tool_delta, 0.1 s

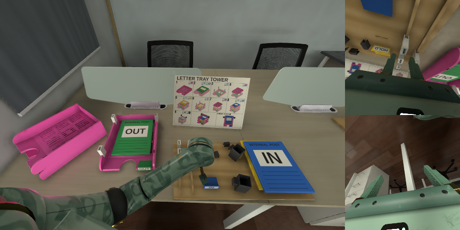R 345 679 -88, 14 91 39, -94 1 33, 110. L 88 563 318, 1 90 44, -100 1 1, 36. Base. Head 20 44. Camera 1404, 0 69 72, 100 0 0

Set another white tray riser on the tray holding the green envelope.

R500500500 L511501524500500501500 E500501
